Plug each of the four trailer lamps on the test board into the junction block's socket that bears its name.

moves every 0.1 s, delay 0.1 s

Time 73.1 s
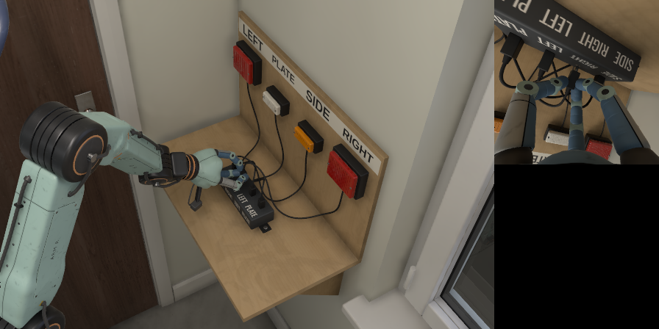C546 R494755489572554543452495587005t500478645i506501648m497502645e427653411

R500506500t500527485i462481463m533481467
R500507500t500531481i459479456m536479460
R501509500t500534478i457477450m538478454
R501510501t500535477i456477447m539477452
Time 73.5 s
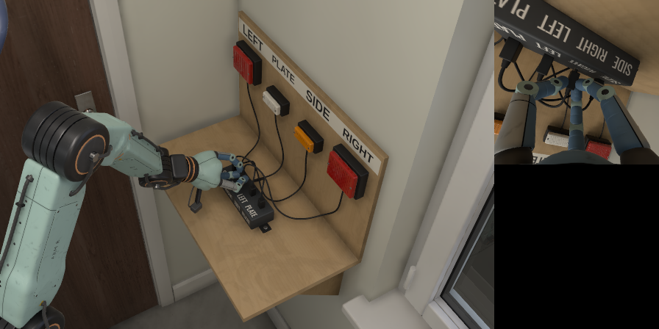C546 R494757489572554543452495587005t500478645i506501647m497501645e427654413

R501511501
R501512501
R501512501
R501509501
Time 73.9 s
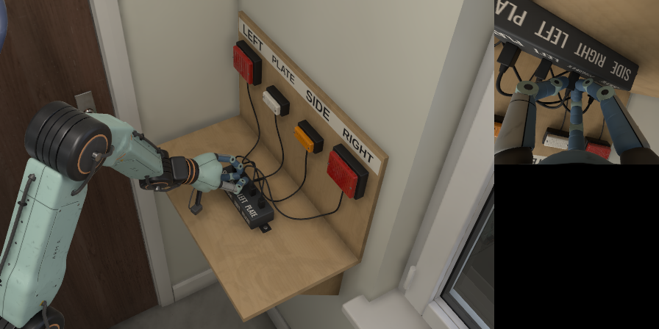C546 R494758489573553543452495588004t500479645i505501647m497502645e428655414

hold
R501509501
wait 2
R501507501
R501504501
R501502501
R501500501
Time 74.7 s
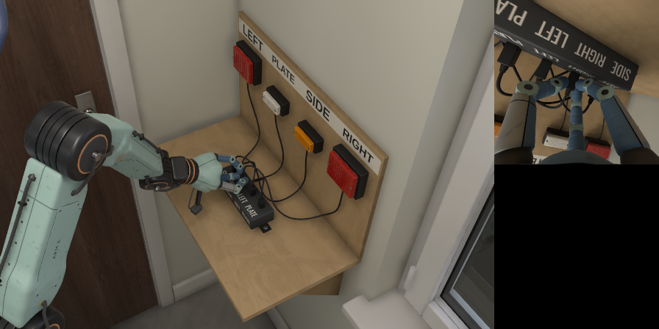C546 R494758489573554543452495587004t500479645i506501647m497502645e428655414

R501499501
R501498501
hold
hold
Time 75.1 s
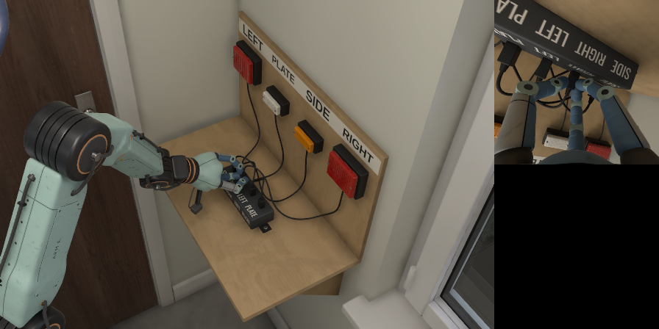C546 R494758489572555543452495588004t500478645i506501647m497502645e428654413

Rt500499498i482492487m512493491
Rt500485499i501503499m496502501
Rt500482499
R501499499t500484499
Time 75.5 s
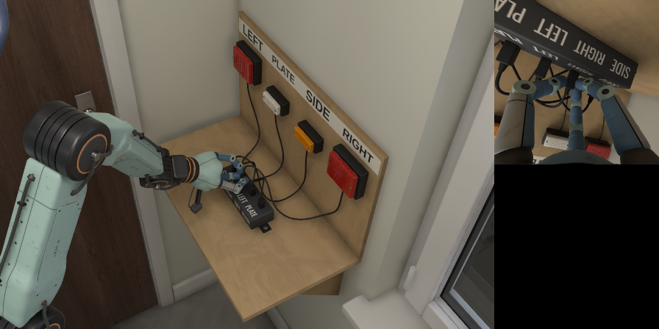C546 R493758489572555543452495587009t500473644i507501647m496501645e428654413

Rt500500502
Rt500510503
Rt500513503
hold
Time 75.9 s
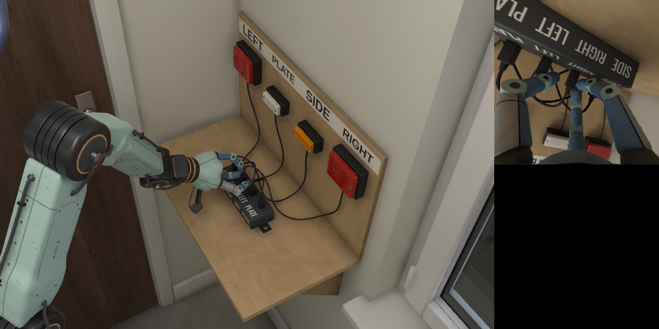C546 R494757489572554543452495587018t500466646i508504647m493504646e428654413

hold
hold
hold
R494497497t500497500i517510500m482511500
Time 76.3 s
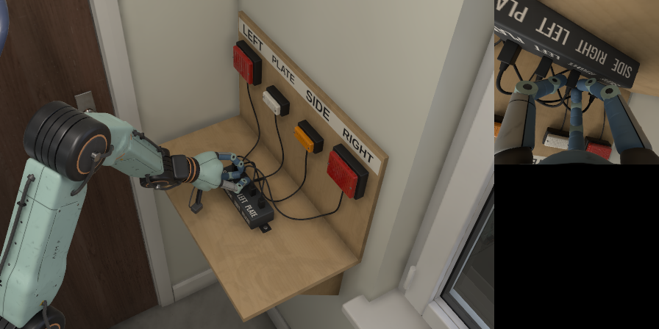C546 R494757489572554543452495587012t500475647i508504647m493504646e428654413

R486493492t500484500i527516500m472517500
R479488488i525515500m474515500
R474484485
R472481484
